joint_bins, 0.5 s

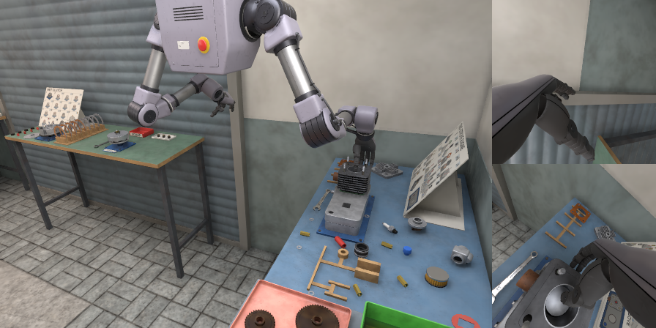R joints -16 31 105 32 -70 -3, 329 -410 143, -35 -4 -94, 92 18 -35, 49, tips 15 15 125, 23 79 125, 5 79 125, -14 78 122, -35 78 110. L joints -30 12 139 158 60 165, 344 282 285, 24 63 -74, -96 26 -8, 96, tips 15 12 123, 26 -105 124, 5 -106 125, -16 -106 122, -40 -102 103. Torso joints 658. Base. Camera -826 -758 707, 72 56 -42, 59 -80 -6

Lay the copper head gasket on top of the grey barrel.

123 140 146 135 120 141 126 128 128 128 128 128 128 128 128 128 128 128 128 128 128 128 128 128 128 128 128 128 255 128 128 128 128 128 128 128 128 128 128 128 128 128 128 128 128 128 128 128
